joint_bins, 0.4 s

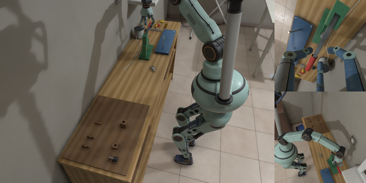R joints 40 44 60 4 69 -39, 471 -415 215, -3 -3 -100, 100 -3 -3, 47, tips 0 -32 147, 27 16 146, -27 16 146. Torso joints 246. Base. Camera 90 1091 1018, 21 -68 -70, -96 -28 -2

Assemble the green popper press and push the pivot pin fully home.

108 87 192 133 102 137 67 128 131 128 125 127 128 131 126 128 128 128 128 128
